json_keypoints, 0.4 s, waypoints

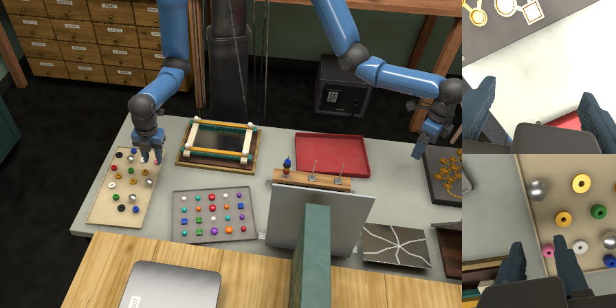R 401 -339 82, 0 1 -100, -32 -95 -1, 34. L 548 529 136, 0 0 -100, 57 -82 0, 94. Base. Camera 1338 -244 1078, -67 12 -73, 17 99 0
{"right": {"points": [401.4, -340.6, 201.8, 409.8, -313.8, 82.0, 392.7, -364.8, 81.5]}, "left": {"points": [547.6, 529.7, 256.4, 580.8, 482.6, 136.7, 515.3, 576.0, 136.1]}, "base": [0.0, 0.0, 0.000]}

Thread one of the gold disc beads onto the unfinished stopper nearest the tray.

{"right": {"points": [394.9, -376.2, 167.4, 403.4, -350.8, 47.3, 385.8, -401.6, 47.4]}, "left": {"points": [547.3, 529.8, 256.6, 580.4, 482.8, 136.8, 515.0, 576.1, 136.3]}}
